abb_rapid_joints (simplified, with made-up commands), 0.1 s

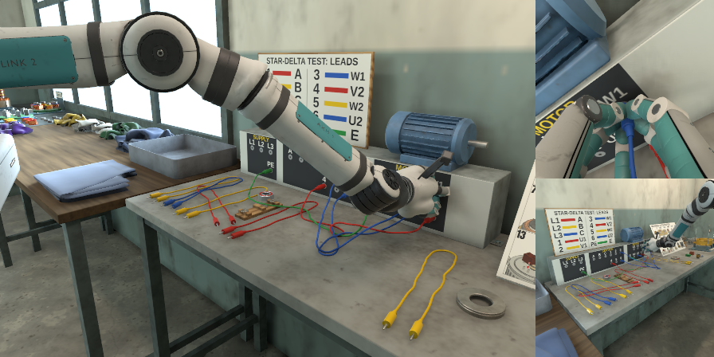R joints 13 78 52 -58 -37 -138, 957 -84 105, 91 30 -27, -26 -8 -96, 6, tips 0 -7 144, 9 -2 145, 7 11 147, -9 10 147, -10 -2 146. Torso joints 702. Camera 291 -667 403, 40 86 -31, 91 -42 -1
MoveAbsJ [13.5,78.1,52.1,-57.7,-36.9,-137.7], v10, fine, tool0;
g_MoveTo 6.2;
Set_thumb [0.0,-7.2,144.1];
Set_index [9.3,-1.5,145.4];
Set_middle [7.3,11.0,146.5];
Set_ring [-8.5,9.8,146.7];
Set_little [-9.6,-1.6,145.7];
Set_torso [701.5];

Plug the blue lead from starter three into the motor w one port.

MoveAbsJ [12.8,80.8,46.7,-59.7,-35.1,-134.5], v300, fine, tool0;
g_MoveTo 52.1;
Set_thumb [0.0,26.9,111.3];
Set_index [-36.2,11.5,90.1];
Set_middle [-22.2,-30.1,89.3];
Set_ring [22.1,-30.9,89.1];
Set_little [36.6,11.3,89.1];
